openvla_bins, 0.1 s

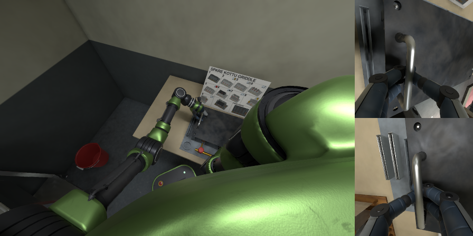R 530 133 720, 25 55 80, -89 -19 41, 0, tips 0 2 141, 12 5 145, -12 5 145. L 170 2 790, 47 58 66, 80 4 -60, 0, tips 0 -1 140, 12 -5 145, -12 -5 145. Base. Camera 844, 0 -48 -88

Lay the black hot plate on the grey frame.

128 130 131 128 128 128 0 128 128 128 128 128 128 128 128 128 128 130 131 128 128 128 0 128 128 128 128 128 128 128 128 128 128 128 128
